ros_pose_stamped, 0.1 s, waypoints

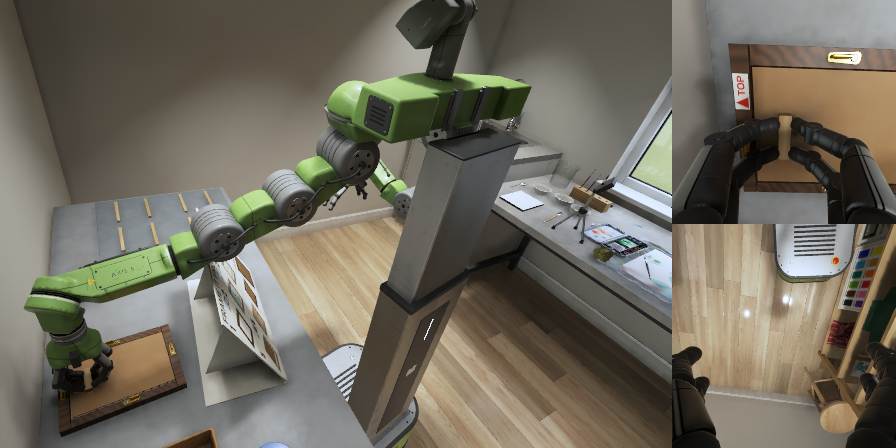R 417 -183 86, 0 0 -100, 1 100 0, 126, tips 18 -92 134, 18 92 134, -18 92 134, -18 -93 134. L 178 790 30, 0 0 -100, -14 -99 0, 10, tips 19 14 143, 18 -12 142, -18 -12 142, -18 13 142. Base. Camera -478 779 845, 58 -60 -55, -64 -75 15
right_pose: {position: {x: 0.4175, y: -0.1829, z: 0.0857}, orientation: {x: 0.005, y: 1.000, z: -0.001, w: 0.001}}
right_gripper: {position: 0.1261}
right_thumb: {thumb_x: 0.0184, thumb_y: -0.0920, thumb_z: 0.1341}
right_index: {index_x: 0.0184, index_y: 0.0920, index_z: 0.1345}
right_middle: {middle_x: -0.0184, middle_y: 0.0920, middle_z: 0.1345}
right_ring: {ring_x: -0.0184, ring_y: -0.0926, ring_z: 0.1344}
left_pose: {position: {x: 0.1783, y: 0.7896, z: 0.0300}, orientation: {x: 0.997, y: -0.073, z: -0.001, w: 0.001}}
left_gripper: {position: 0.0100}
left_thumb: {thumb_x: 0.0186, thumb_y: 0.0140, thumb_z: 0.1427}
left_index: {index_x: 0.0184, index_y: -0.0120, index_z: 0.1420}
left_middle: {middle_x: -0.0184, middle_y: -0.0123, middle_z: 0.1420}
left_ring: {ring_x: -0.0184, ring_y: 0.0130, ring_z: 0.1423}
base: {forward: 0.0000, left: 0.0000, turn_left: 0.000}

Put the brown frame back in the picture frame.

right_pose: {position: {x: 0.4168, y: -0.1828, z: 0.0860}, orientation: {x: 0.005, y: 1.000, z: -0.001, w: 0.002}}
right_thumb: {thumb_x: 0.0184, thumb_y: -0.0929, thumb_z: 0.1336}
right_index: {index_x: 0.0184, index_y: 0.0920, index_z: 0.1352}
right_middle: {middle_x: -0.0184, middle_y: 0.0920, middle_z: 0.1352}
right_ring: {ring_x: -0.0184, ring_y: -0.0924, ring_z: 0.1345}
left_pose: {position: {x: 0.1786, y: 0.7900, z: 0.0302}, orientation: {x: 0.997, y: -0.073, z: -0.005, w: 0.005}}
left_gripper: {position: 0.0385}
left_thumb: {thumb_x: 0.0186, thumb_y: 0.0279, thumb_z: 0.1478}
left_index: {index_x: 0.0184, index_y: -0.0287, index_z: 0.1481}
left_middle: {middle_x: -0.0184, middle_y: -0.0291, middle_z: 0.1482}
left_ring: {ring_x: -0.0184, ring_y: 0.0282, ring_z: 0.1476}
base: {forward: 0.0005, left: -0.0002, turn_left: 0.000}
